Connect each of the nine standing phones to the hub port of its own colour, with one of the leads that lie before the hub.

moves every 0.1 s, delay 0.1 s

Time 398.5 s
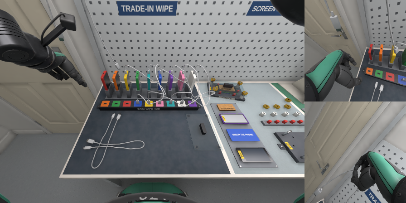C549 R440491356464582544448443564000t517539607i519552608m507544564r490542557l478541552e545494290 L435562333521596518563501423026t515482624i515425625m506456574r490460566l479461560e375523249 E500543

B499533500
B500524500
B500514500
hold
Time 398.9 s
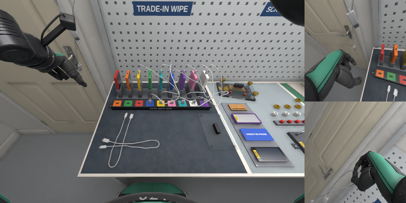C549 R440491356464583544447444564000t517539607i519552608m507544564r490542557l478541552e546494290 L435562333521596518563500423026t515482624i515425625m506456574r490460566l479461560e376523250 E500543

hold
hold
hold
hold
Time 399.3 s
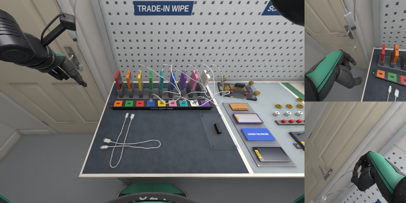C549 R441491356464582544448443564000t517539607i519552608m507544564r490542557l478541552e545494290 L434561333521596518563501423026t515482624i515425625m506456574r490460566l479461560e374523249 E500543

L498500500
hold
hold
hold
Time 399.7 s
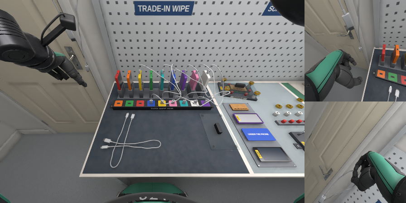C549 R440491356464582544448443564000t517539607i519552608m507544564r490542557l478541552e546494290 L435562333521596518563500423026t515482624i515425625m506456574r490460566l479461560e375523249 E500543

hold
hold
hold
hold
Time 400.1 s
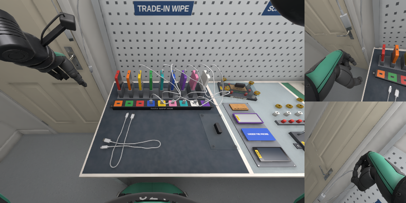C549 R440491356464582544448443564000t517539607i519552608m507544564r490542557l478541552e545494290 L435561333521596518563501423026t515482624i515425625m506456574r490460566l479461560e374523249 E500543

hold
hold
hold
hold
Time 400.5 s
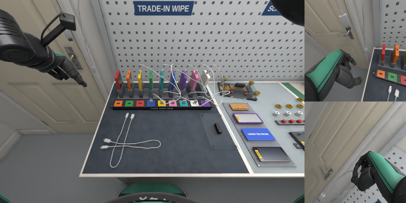C549 R441491356464582544448443564000t517539607i519552608m507544564r490542557l478541552e545494290 L435561333521596518563501423026t515482624i515425625m506456574r490460566l479461560e374523249 E500543

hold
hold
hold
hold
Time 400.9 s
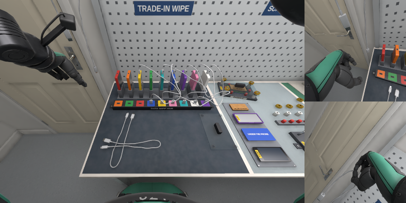C549 R441491356464582544448443564000t517539607i519552608m507544564r490542557l478541552e545494290 L435561333521596518563501423026t515482624i515425625m506456574r490460566l479461560e374523249 E500543

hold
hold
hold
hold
